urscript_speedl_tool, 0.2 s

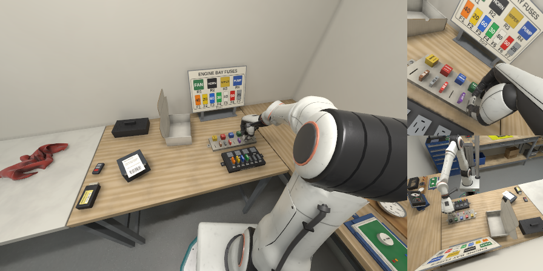R 253 579 588, 0 100 0, -22 0 97, 7, tips 22 49 176, 22 93 178, 9 62 91, -14 59 81, -31 59 73. Base. Camera 641, 0 69 72, 100 0 0

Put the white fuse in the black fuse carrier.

speedl(in_tool([0.005, -0.031, -0.151, 0.00, 0.00, 0.00]), a=5)
rq_move(255)
set_thumb([0.000, 0.000, 0.000])
set_index([0.000, 0.000, 0.000])
set_middle([0.000, 0.005, -0.005])
set_ring([0.001, 0.005, -0.002])
set_little([0.000, 0.000, 0.000])
set_base([0.000, 0.000, 0.00])
